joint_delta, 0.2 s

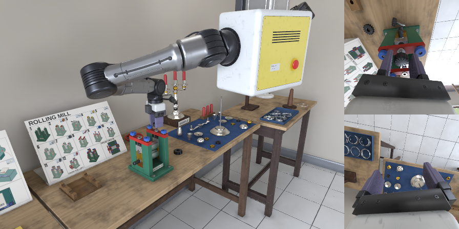R joints -42 121 12 125 96 -71 12, 327 -422 320, -31 -21 -93, -57 82 0, 94. L joints 58 68 -89 133 62 -78 156, 327 286 222, 0 0 -100, -100 4 0, 40. Torso joints 489. Base. Camera -598 795 625, 80 -51 -32, -55 -84 -2

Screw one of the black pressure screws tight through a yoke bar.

L500500500500500500499460 B500500500
